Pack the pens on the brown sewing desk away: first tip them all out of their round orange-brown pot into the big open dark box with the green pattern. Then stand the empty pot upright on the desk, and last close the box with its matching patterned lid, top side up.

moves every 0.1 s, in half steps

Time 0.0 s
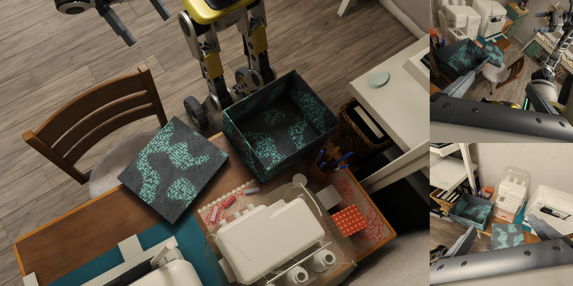C569 R467645366558559443451469418110e404674419 L558654435438551440422471555110e636684473

hold
R508500497
R522500493500500500490
R545502486
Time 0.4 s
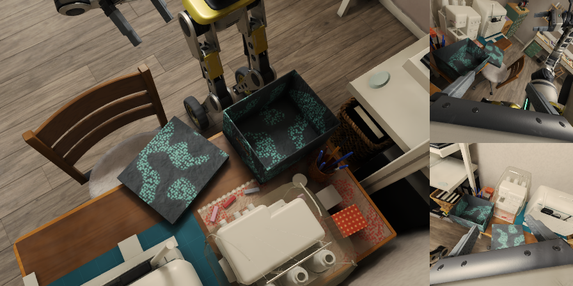C569 R470645365557559443451469418100e404673417 L558654435438551440422471555110e636684473

R569504478500498500491
R592504470
R606504466501498497491
R613504466e595506376
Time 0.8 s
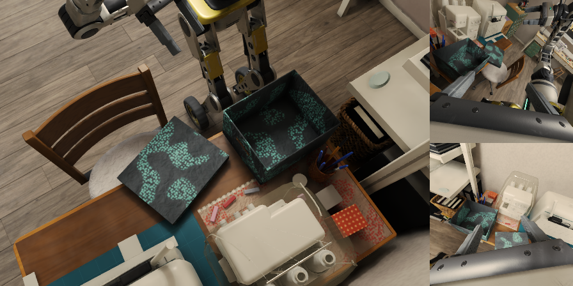C569 R490646358559559445452470417081e414673398 L558654435439551440422471555110e636684473

R613506469500500500490
R610512480501504502500
R603522494504510502490
R593534517507518503500
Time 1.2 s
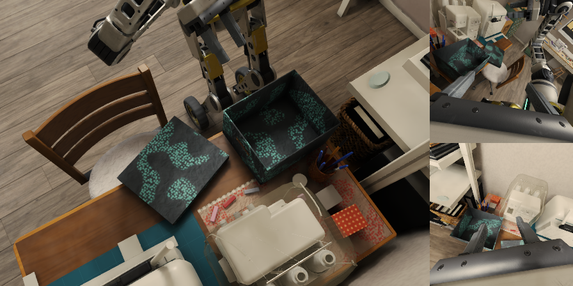C569 R513650355555561443449471419061e435672378 L558654435439551440422471555110e636684473

R586548538509526504490e571466467
R581556550510530505500e564448478
R577560555511532507494e568436483
R575566555513532506500e571434488
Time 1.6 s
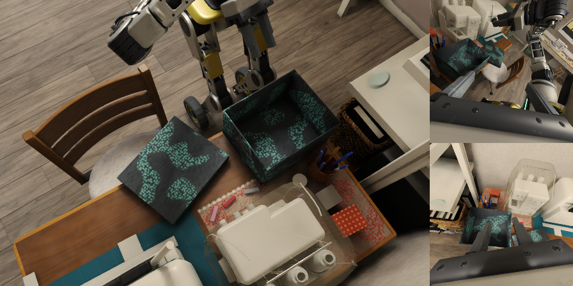C569 R530662366539568437433474430045e451662372 L558654435438551440422471555110e636684473

R573572548513528501500e572438497
R570580543512520497500e562452501
R567588535510514494500e559478496
R563594529510510489500e563508491
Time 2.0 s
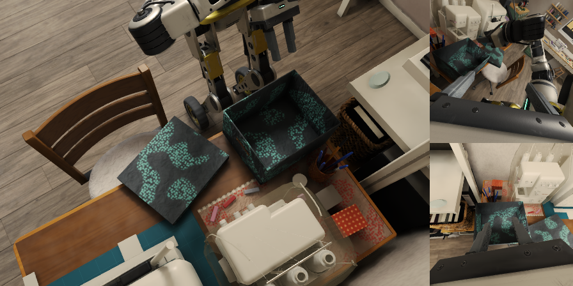C569 R545679374531572438423480439045e465652372 L558654435438551440422471555110e636684473

R562600527509508487497
R564600526508506486500
R564600526508506486500
R563598524508506486500
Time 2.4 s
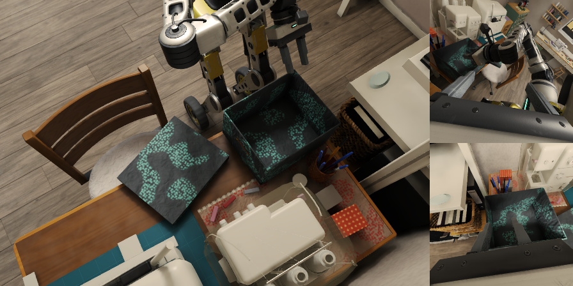C569 R558701380535572440418492443042e480661369 L558654435439551440422471555110e636684473

R562596520509506487500
R558588513505504490500
R550576504503502493500e544538505
R538556500502500496500
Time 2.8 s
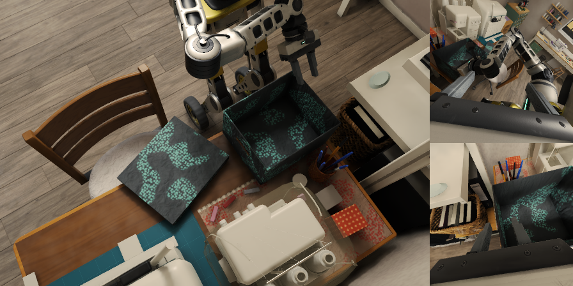C569 R570719382537572441416499445042e492672369 L558654435439551440422471555110e636684473

R526534496
R512518497
R503508498
hold
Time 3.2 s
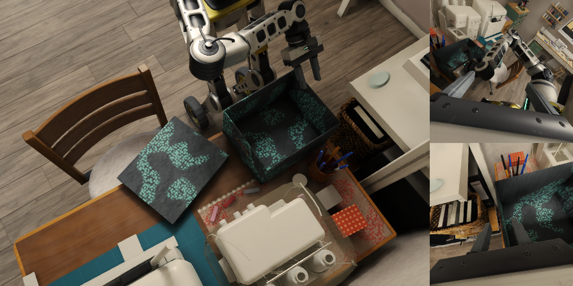C569 R572722382538572442417500445042e495674370 L558654435438551440422471555110e636684473

hold
R502500499500500500497
R504510495
R506526491500500500494
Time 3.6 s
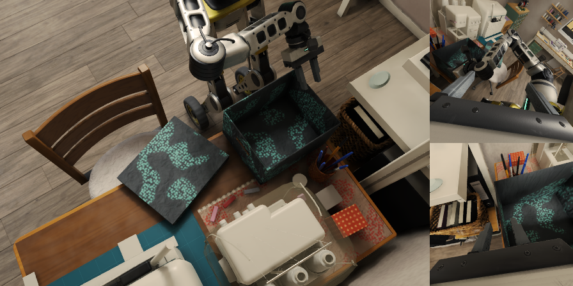C569 R573724381538572442417500445033e495675370 L558654435438551440422471555110e636684473

R509542485
R513552483500500500496
R513546483
R509536487
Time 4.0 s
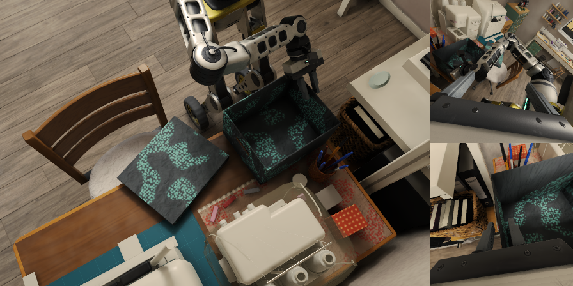C569 R575733377538572442416499445029e495680370 L558654435438551440422471555110e636684473

R505518492
R501506497
hold
R500500500500500500484
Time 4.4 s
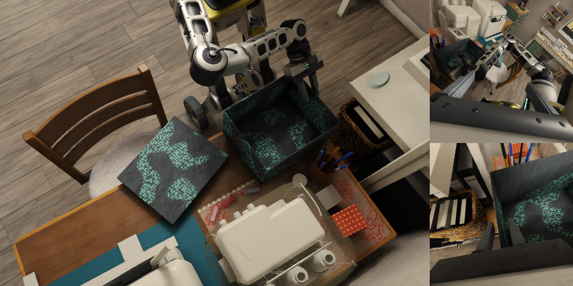C569 R576735377538572442417499445027e495682370 L558654435438551440422471555110e636684473

R500500500
hold
hold
R500500500500500500486
hold
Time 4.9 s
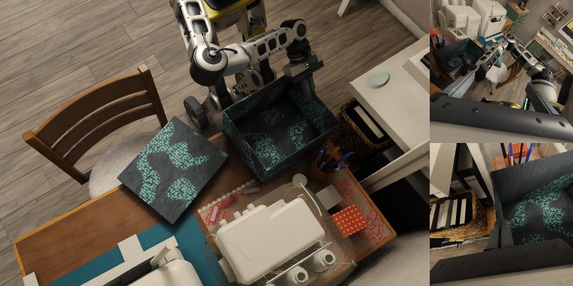C569 R576735377538572442417500445003e495682370 L558654435438551440422471555110e636684473

R498500501
R496500505500498500500
R490500511500496500500
R483500518500492500500
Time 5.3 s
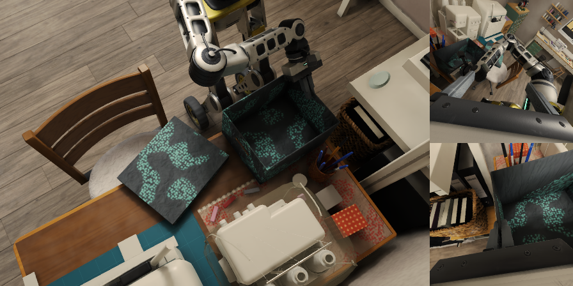C569 R575735378539572442417500444003e495682370 L558654435438551440422471555110e636684473

R477498524500490500500
R472498527500488500500e481490496
R472500530500488500500
R472500530500488500500
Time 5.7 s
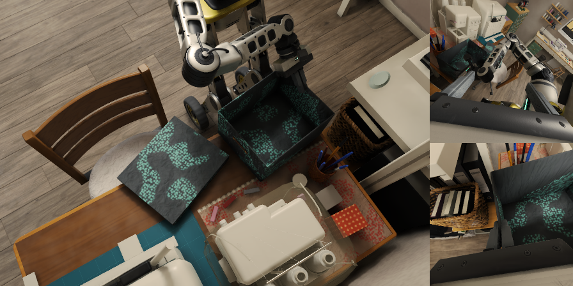C569 R569735384544572446423500436003e490681369 L558654435438551440422471555110e636684473

R473500529500488500500
R480498520500492500500
R487500513500496500500
R494500506500498500500
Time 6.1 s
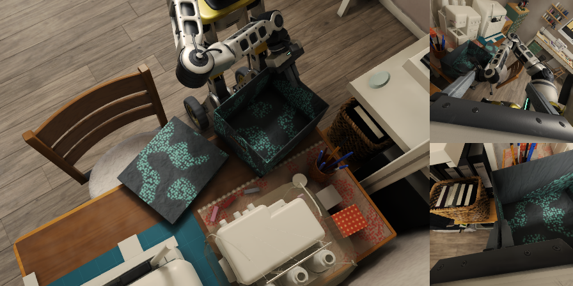C569 R565735388548572449427500432003e487681368 L558654435438551440422471555110e636684473

hold
hold
R500500500500500500524
hold
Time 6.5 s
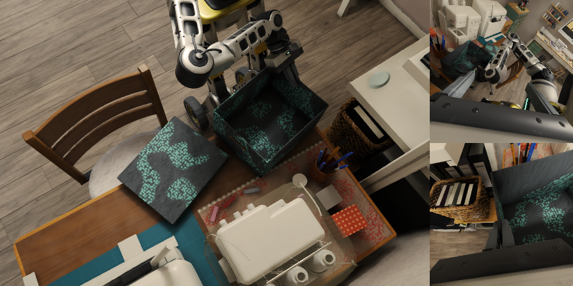C569 R565735388548572449427500431021e487681368 L558654435438551440422471555110e636684473

hold
hold
R500498500500500500505
R503488498501500502500
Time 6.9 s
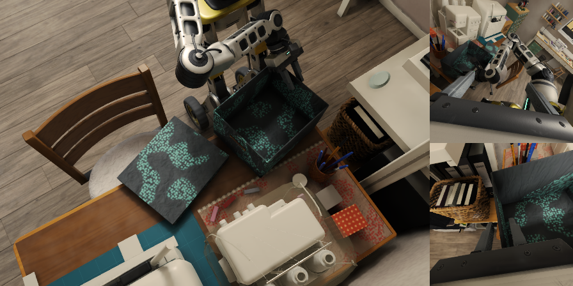C569 R565735389548572450427500431032e487681368 L558654435438551440422471555110e636684473

R507472493505500504512
R512452485508500509500
R514438477512500511512
R515436460513500513500
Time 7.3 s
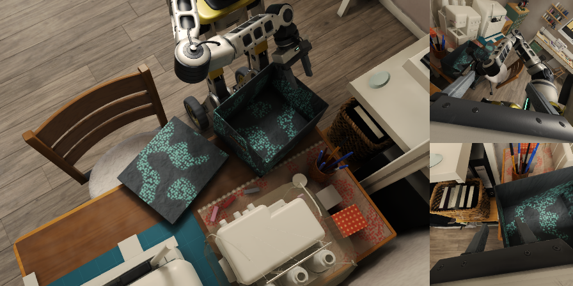C569 R567724385543578455427500431056e486675368 L558654435438551440422471555110e636684473

R515442441515500512512e479456501
R515454422516500514500
R513466409516500514509
R515480403517500515500
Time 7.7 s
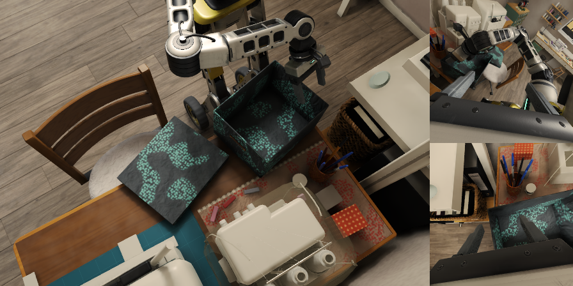C569 R570715367534587464427500431077e482668368 L558654435438551440422471555110e636684473

R515490403518500517505
R517502407519500519500
R519510410519500519505
R519512414518500517500
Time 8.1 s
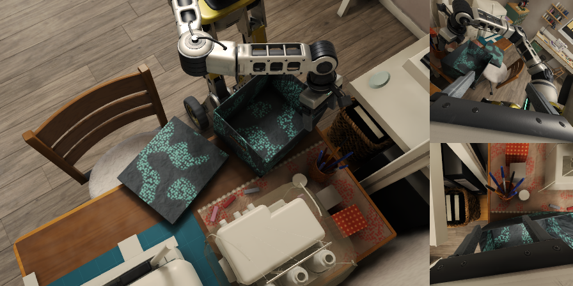C569 R574715348522595478427500431087e489668369 L558654435439551440422471555110e636684473

R518514420515500516500
R513512438511500514500
R509508459508500509500
R505504478503500505500
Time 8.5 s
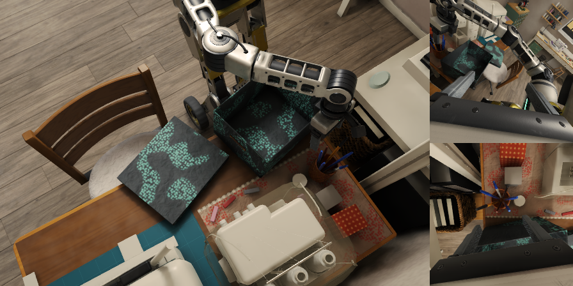C569 R577717336513598487427501431087e503670373 L558654435439551440422471555110e636684473

R500502493499500503503
hold
R499500498
hold
hold
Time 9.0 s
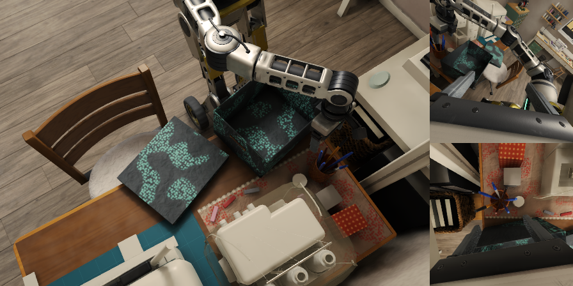C569 R577718335513598486427499431090e504670373 L558654435438551440422471555110e636684473

hold
R498518501503500501500
R497538502504500502500
R495560503505500504500
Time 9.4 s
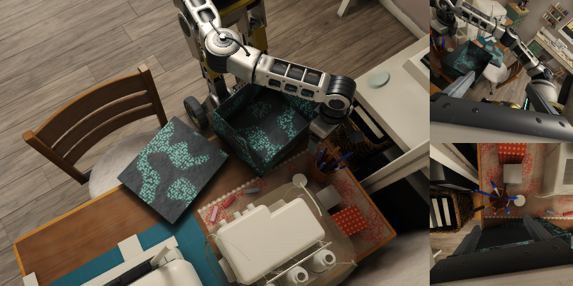C569 R576723336512599488427500431090e505672373 L558654435438551440422471555110e636684473

R493572504506500506500
R492580505506500506500
R493580504506500506500
R497576502506500506500
